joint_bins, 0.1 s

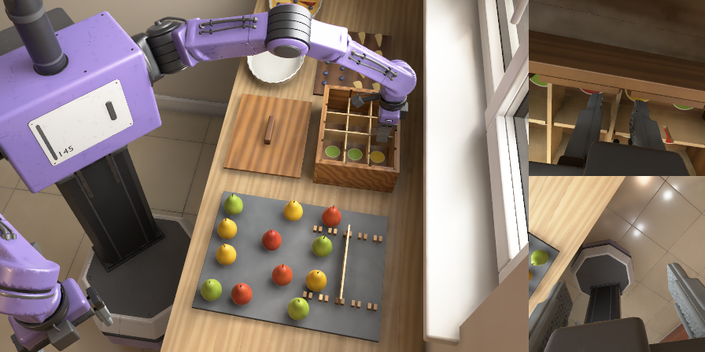R joints 154 4 11 75 21 -97 39, 553 -206 399, 0 0 -100, 0 -100 0, 94. L joints 120 34 -42 70 45 -59 -8, 395 675 81, 0 0 -100, 70 -71 0, 29. Torso joints 811. Base. Camera 929 -111 1205, -45 33 -83, 60 80 -1

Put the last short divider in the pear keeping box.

128 128 128 127 128 128 128 255 134 120 125 134 129 125 139 79 128 128 128 128
